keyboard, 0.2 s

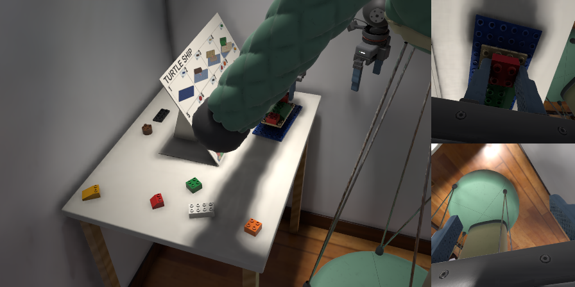R 406 696 1093, 0 100 0, 70 0 71, 110. L 180 779 1147, 0 100 0, 89 0 -46, 30. Base. Camera 1548, -3 65 76, 100 5 0

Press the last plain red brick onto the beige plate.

L> f10 s1 x9
